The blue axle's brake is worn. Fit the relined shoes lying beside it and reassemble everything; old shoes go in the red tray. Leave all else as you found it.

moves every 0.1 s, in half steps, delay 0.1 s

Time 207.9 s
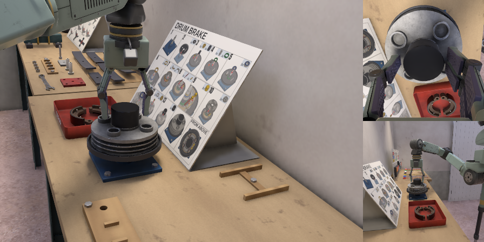C523 R471570431500600500403500475072e430525352

R500430500
R500418500
R500412500
R500418500e496470521
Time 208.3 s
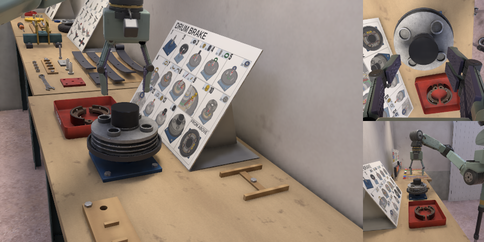C523 R471555431500600500403500475072e428519355

R499438502e500478519
R500456500e500484514
R500480500
hold
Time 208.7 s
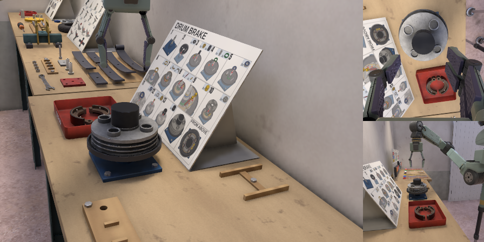C523 R471543431500600500403500475072e427514358

hold
hold
hold
hold
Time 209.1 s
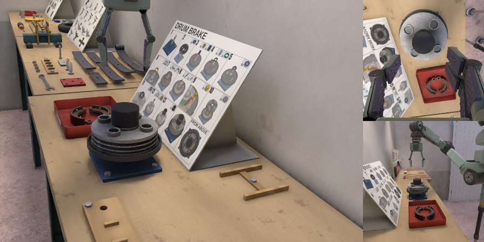C523 R471543431500600500403500475072e427513359

hold
hold
hold
hold
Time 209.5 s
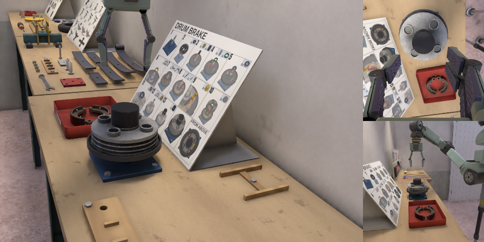C523 R471543431500600500403500475072e427513359

done
